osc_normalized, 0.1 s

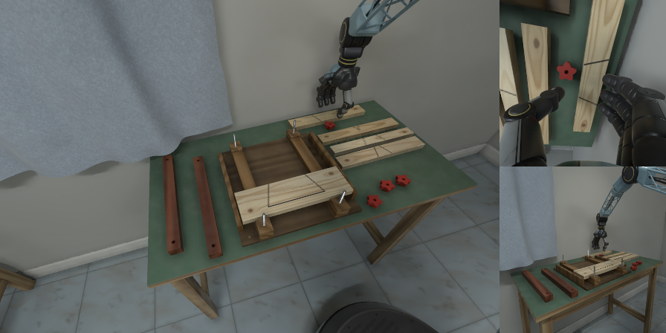R 812 -369 848, 4 0 -100, 98 -22 4, 64, tips 0 -45 176, 30 43 178, 0 43 178, -30 43 178. Base. Camera 330 337 1385, 58 -34 -74, -56 -83 -5

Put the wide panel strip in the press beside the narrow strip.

[0.007, -0.019, -0.013, -0.002, 0.006, -0.034, 0.15, 0.000, 0.000, 0.000, 0.000, 0.000, 0.000, 0.000, 0.000, 0.000, 0.000, 0.000, 0.000, 0.000, 0.000, 0.000]
